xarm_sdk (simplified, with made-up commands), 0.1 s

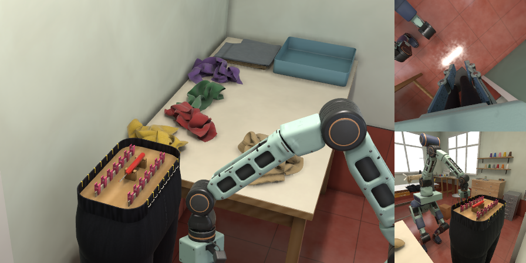R 471 165 818, -13 21 -97, 43 89 13, 28. Base. Camera 195 1082 1868, 28 -81 -51, -93 -36 6
arm.set_servo_cartesian([470.7, 164.7, 817.7, 172.2, -12.0, 155.9])
arm.set_gripper_position(173)
base.move(0.0, 0.0, 0.0)

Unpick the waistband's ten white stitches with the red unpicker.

arm.set_servo_cartesian([471.7, 151.7, 859.7, 171.2, -16.1, 149.1])
